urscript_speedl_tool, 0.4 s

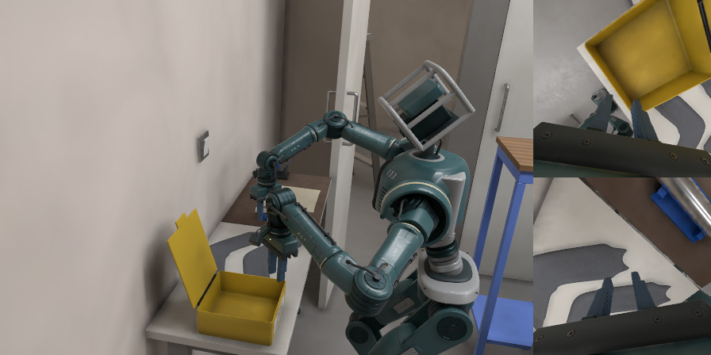R 15 762 1534, -2 100 -3, 76 3 65, 30. L 46 695 1065, -2 100 2, -54 -2 84, 30. Base. Camera 845, 1 37 93, 100 -3 0

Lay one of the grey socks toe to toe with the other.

speedl(in_tool([0.023, -0.015, 0.048, 0.00, 0.01, 0.08]), a=5) # right
rq_move(185) # right
speedl(in_tool([0.005, 0.246, -0.004, -0.02, 0.01, -0.52]), a=5) # left
rq_move(184) # left
set_base([0.000, 0.000, 0.000])
